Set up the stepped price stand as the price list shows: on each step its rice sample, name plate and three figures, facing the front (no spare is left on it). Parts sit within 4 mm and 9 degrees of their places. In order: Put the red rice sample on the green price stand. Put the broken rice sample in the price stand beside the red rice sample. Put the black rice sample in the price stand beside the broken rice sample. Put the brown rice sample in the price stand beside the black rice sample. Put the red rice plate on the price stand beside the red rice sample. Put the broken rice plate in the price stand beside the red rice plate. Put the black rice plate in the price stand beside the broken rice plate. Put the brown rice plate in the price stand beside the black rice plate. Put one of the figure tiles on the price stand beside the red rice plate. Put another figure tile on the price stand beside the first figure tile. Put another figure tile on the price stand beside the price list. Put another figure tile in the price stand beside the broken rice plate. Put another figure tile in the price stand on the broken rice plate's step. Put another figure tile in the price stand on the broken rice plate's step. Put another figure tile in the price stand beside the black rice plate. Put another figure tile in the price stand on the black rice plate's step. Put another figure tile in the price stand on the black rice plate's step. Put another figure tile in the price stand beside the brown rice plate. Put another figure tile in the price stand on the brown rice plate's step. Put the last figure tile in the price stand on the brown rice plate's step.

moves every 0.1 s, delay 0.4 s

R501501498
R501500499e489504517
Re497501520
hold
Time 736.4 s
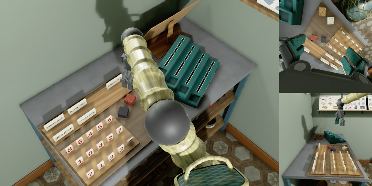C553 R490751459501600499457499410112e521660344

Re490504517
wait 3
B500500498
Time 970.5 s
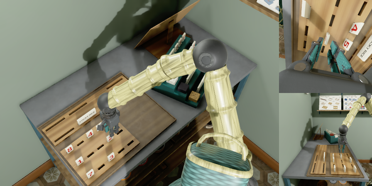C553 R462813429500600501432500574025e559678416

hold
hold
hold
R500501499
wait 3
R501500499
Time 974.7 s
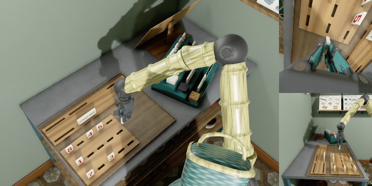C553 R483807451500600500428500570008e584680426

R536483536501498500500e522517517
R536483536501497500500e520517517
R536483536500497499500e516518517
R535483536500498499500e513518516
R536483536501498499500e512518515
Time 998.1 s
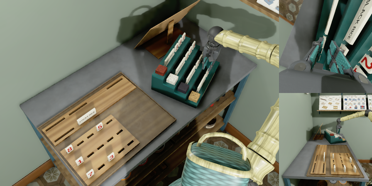C553 R592807532501600501413501549022e664718431

R456482471500503500500e458481514
R455484471499503500500e457482514
R455484471499503501500e456483514
R455484471499503501500e455484513
R455483471500503500500e454484513
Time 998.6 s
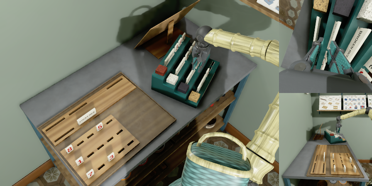C553 R572797519502600501415501553022e655706429

R455484471500503500500e453485512
R456485472500502501500e453487512
R459489474500502501500e454490512
R462494476499503501500e455493514
R461503475499503501500e453496516
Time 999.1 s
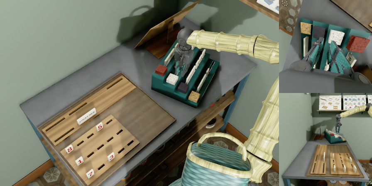C553 R547789504502600501419501558022e641695428

R459510474500503501500e449498517
R456514472500503501500e445500517
R455515471500503501500e443501517
R455515472500503501500e442503517
R455515472500503501500e442505516
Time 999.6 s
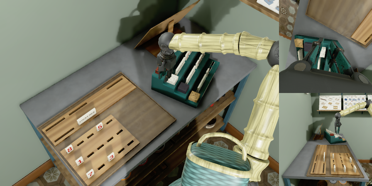C553 R525786491501600500421501562022e624687428

R455515471500503501500e441507515
R455515472500502501500e441508513
R456514473500502501500e442510512
R458514474500503501500e445513512
R461513476500503501500e448514511
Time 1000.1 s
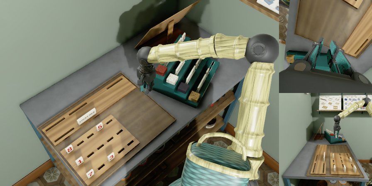C553 R500795476502600500425501566022e601683429

R463512477500502501500e450515510
R465511478500502501500e453516509
R468511479500502501500e456517509
R470510481500502501500e458518509
R472509483500502501500e461518509
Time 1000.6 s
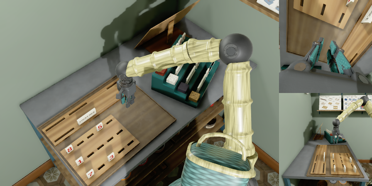C553 R477802462501600500428501570022e578682427

R475508484e464519509
R478508485500501501500e466519509
R480506487500501501500e469519509
R482506488500501500500e471520509
R484506489500501500500e474520510
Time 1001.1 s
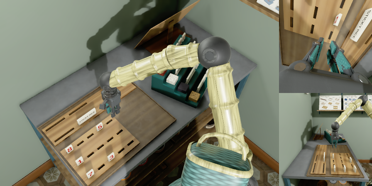C553 R460808452501600500431501572022e561684425

R486505490
R489504492500501501500
R492504494
R496505496
R499505498
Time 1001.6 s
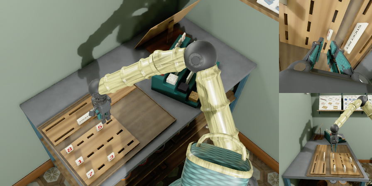C553 R450811446501600500432501573022e552685423

hold
hold
hold
hold
hold
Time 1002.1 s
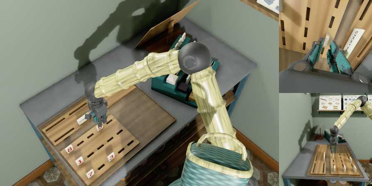C553 R447814445500600500433500574022e549686422

R500501499
hold
R500501499
hold
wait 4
R500506499
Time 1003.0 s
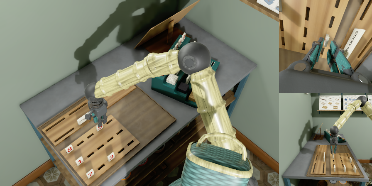C553 R447814445500600500433500574022e549686422

R499512498501499500500
R499519498e482524517
R500522499e482527519
R501520500
R500514499
R500506498
hold
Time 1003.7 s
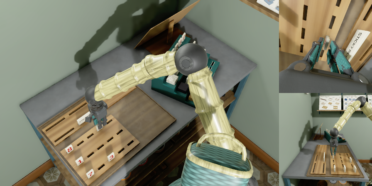C553 R446821445501600501432500573022e545689424

R501500499500500500500
R501500499500500500478
hold
R500500499
hold
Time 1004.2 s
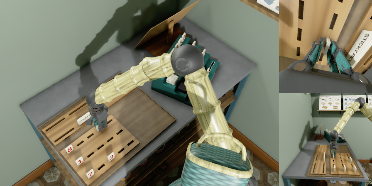C553 R447825445501600501432500573022e543691424

hold
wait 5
R500494499
R501487499
R504481501
R509480504e507509514
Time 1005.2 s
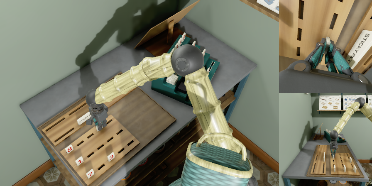C553 R447825445501600501432500573008e543691424

R519482511500499500500e515509518
R530486518e521509521
R537486523500498500500e527509523
R541485526500497500500e531510523
R544485527500497499500e533511522
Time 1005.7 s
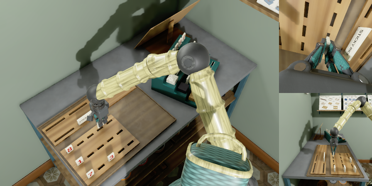C553 R451816447500600501432500573008e551687424

R545485527500497499500e532511520
R544484527e531511519
R544485527500498499500e531513519
R544485527500497499500e530514517
R544485528500497499500e528514516
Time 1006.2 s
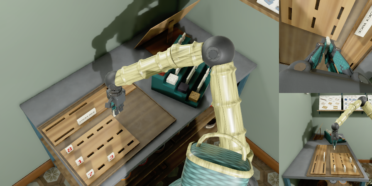C553 R473808462500600500428500570008e575684429

R544484528501497500500e528514515
R544484528e526515514
R544484528501498499500e524516513
R544484528500497499500e522516513
R544485527500497499500e520516513
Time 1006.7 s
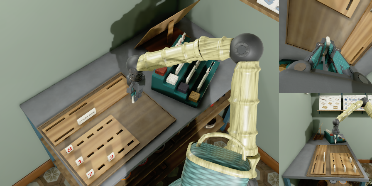C553 R497800477500600500425500566008e600685431

R544486527500498499500e518517513
R545488529501498499500e516518513
R546491529501497499500e514519513
R546495529500497499500e512520514
R545497529500498499500e510520515
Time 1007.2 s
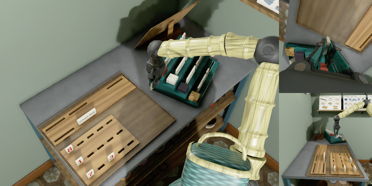C553 R518792491500600500422500563008e618688431

R544499527501498499500e507519515
R540500525501498499500e503517515
R534500521501498499500e497515516
R529502518500498499500e494514516
R532506519500498500500e494516517
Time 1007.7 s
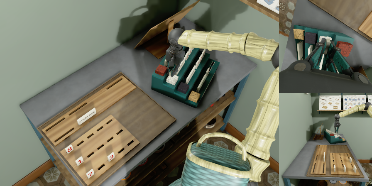C553 R545789508500600500419500558008e640697430

R538510523501498500500e497519518
R542511526501498500500e498521519
R544512527500498499500e497522519
R545512527500498499500e495522520
R545513527501497499500e493521520
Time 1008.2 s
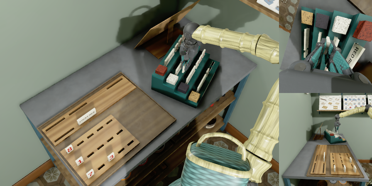C553 R563792520500600500416500555008e650704431

R543514526e491520520
R541515524501498499500e489519521
R537516522501498499500e487518521
R533516518501498500500
R525518513
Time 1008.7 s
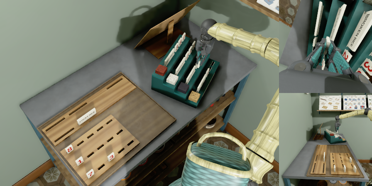C553 R587799535500600500414500551008e659715433

R517520509
R510520505
R505517500
R502512498
R501507498e479507519
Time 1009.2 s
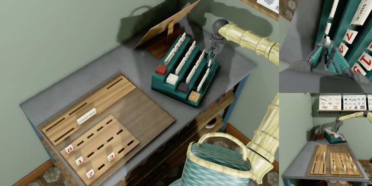C553 R602809545499600500413499549008e662723436

R501503498e480506518
Re479504517
hold
hold
hold
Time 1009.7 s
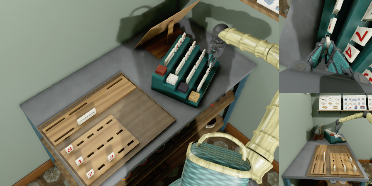C553 R603816546500600500413500549008e662726438

R501499498
hold
R501498497
hold
hold
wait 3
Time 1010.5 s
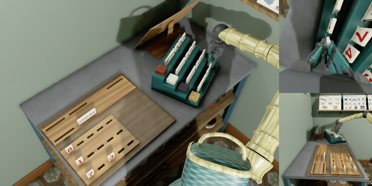C553 R603816545500600500413499549008e662725437

hold
R502501498500500498500
R502503498
R501504498
R501504498500500499500
R501503498
R501502498
R502503498
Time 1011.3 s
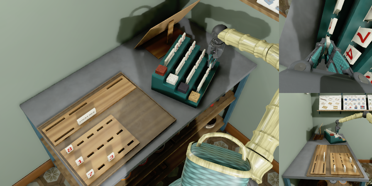C553 R603817545501600500413501549008e661725438

R502504498
R501504498
R501505498
R502504498
R502503498
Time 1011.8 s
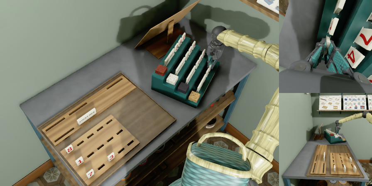C553 R603820545502600500413502549008e661726439

hold
hold
R502499498500500500514
hold
hold
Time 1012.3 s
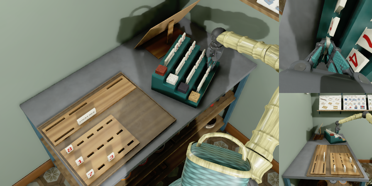C553 R603822545502600500413502549008e661726439

R501499498
hold
hold
hold
R501492499e481504515
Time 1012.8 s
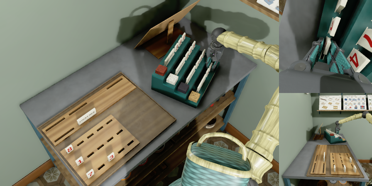C553 R603822545502600500413502548022e661726439

R500484498
R499475495
R495470491
R486471483500501500500e481489507
R478476475500502500500e481488506
R471480467500502500500e480485505
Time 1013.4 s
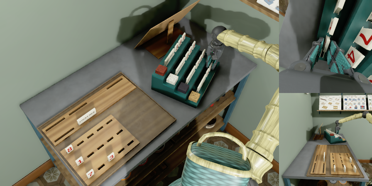C553 R603817545502600500413501548022e661725438

R467480462500502500500e478482504
R465482460500503500500e476482505
R463484459499503500500e473482506
R463487459499503500500e472482507
R463488459499503500500e470482508
